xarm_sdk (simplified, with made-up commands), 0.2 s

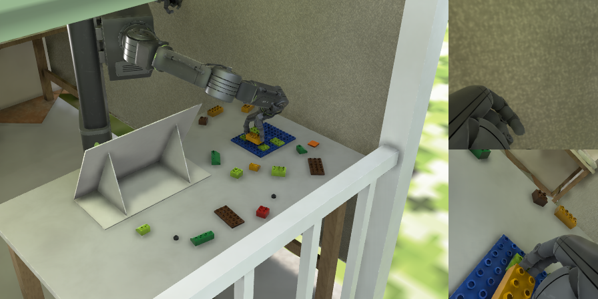R 463 -212 40, 3 -6 -100, -48 87 -6, 58, tips 13 3 105, 20 73 105, 5 73 105, -9 35 47, -18 35 43. L 300 559 273, 31 15 -94, -85 -39 -34, 9, tips 14 -24 91, 14 -55 92, 5 -37 62, -8 -34 56, -18 -33 50. Base. Camera -37 -1831 1077, 19 82 -55, 97 -23 0
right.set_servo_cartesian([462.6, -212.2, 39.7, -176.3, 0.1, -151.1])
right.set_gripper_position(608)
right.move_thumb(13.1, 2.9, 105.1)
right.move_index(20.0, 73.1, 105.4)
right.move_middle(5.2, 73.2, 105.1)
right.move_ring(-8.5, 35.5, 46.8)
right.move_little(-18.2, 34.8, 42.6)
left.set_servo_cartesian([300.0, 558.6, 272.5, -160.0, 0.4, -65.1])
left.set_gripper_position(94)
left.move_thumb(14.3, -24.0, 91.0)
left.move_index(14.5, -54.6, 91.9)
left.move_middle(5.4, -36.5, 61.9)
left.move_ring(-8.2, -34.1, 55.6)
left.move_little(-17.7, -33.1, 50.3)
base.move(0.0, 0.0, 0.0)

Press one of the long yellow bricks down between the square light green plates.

right.set_servo_cartesian([462.5, -211.4, 37.6, -176.0, 0.1, -150.9])
right.set_gripper_position(451)
right.move_thumb(15.0, 36.1, 100.1)
right.move_index(18.9, 56.1, 103.6)
right.move_middle(4.9, 57.1, 102.2)
right.move_ring(-8.7, 35.7, 46.5)
right.move_little(-17.6, 34.0, 43.2)
left.set_servo_cartesian([300.0, 558.5, 272.6, -160.0, 0.4, -65.1])
left.set_gripper_position(89)
left.move_index(14.8, -53.8, 91.6)
left.move_middle(5.4, -36.6, 61.4)
left.move_ring(-8.3, -34.2, 54.9)
left.move_little(-17.5, -33.2, 50.3)
